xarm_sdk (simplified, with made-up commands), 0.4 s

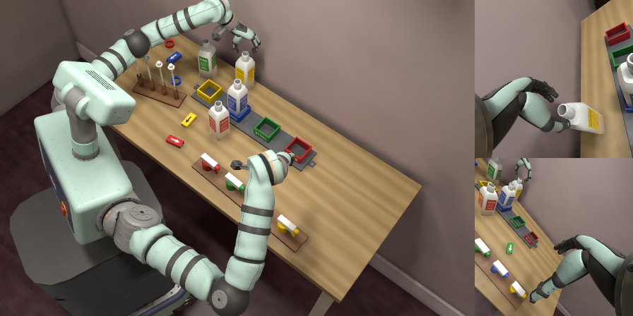R 470 -302 331, 0 0 -100, 91 42 0, 81, tips 13 -10 103, 18 89 104, 3 90 105. L 700 233 192, 0 0 -100, -87 50 0, 45, tips 12 -11 104, 20 -68 105, 5 -68 105. Base. Camera 75 -755 1385, 27 45 -85, 86 -51 0
right.set_servo_cartesian([470.4, -301.5, 330.7, -180.0, 0.1, 114.8])
right.set_gripper_position(850)
right.move_thumb(12.7, -10.4, 103.3)
right.move_index(17.8, 89.1, 104.2)
right.move_middle(3.4, 89.7, 105.3)
left.set_servo_cartesian([700.1, 232.7, 191.7, -179.8, 0.0, -120.0])
left.set_gripper_position(475)
left.move_thumb(12.4, -10.6, 104.4)
left.move_index(20.0, -68.1, 104.8)
left.move_middle(5.3, -68.4, 105.1)
base.move(0.0, 0.0, 0.0)

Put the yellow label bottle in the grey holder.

right.set_servo_cartesian([470.6, -301.4, 330.6, -180.0, 0.2, 114.8])
right.move_thumb(12.6, -10.3, 103.3)
right.move_index(17.8, 89.0, 104.3)
right.move_middle(3.4, 89.6, 105.3)
left.set_servo_cartesian([699.7, 232.6, 173.7, -179.8, 0.0, -119.9])
left.set_gripper_position(372)
left.move_thumb(12.4, -15.6, 104.4)
left.move_index(20.0, -63.1, 104.8)
left.move_middle(5.2, -63.4, 105.1)
